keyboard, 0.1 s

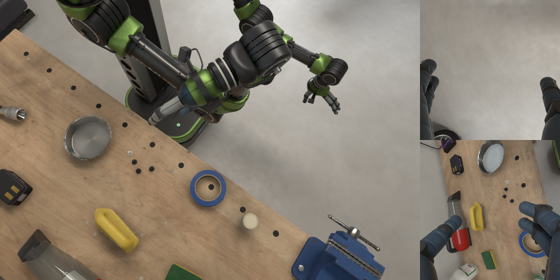R -86 545 229, -64 76 -11, 58 57 58, 72, tips 0 -45 146, 12 44 147, -12 44 147. L 493 1108 505, 39 88 -28, -71 48 51, 126, tips 0 75 145, 12 -74 147, -12 -74 147. Camera 1749, 0 96 29, 100 0 0

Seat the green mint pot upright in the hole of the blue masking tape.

R> d11 f9 s11 i2 q3 j1
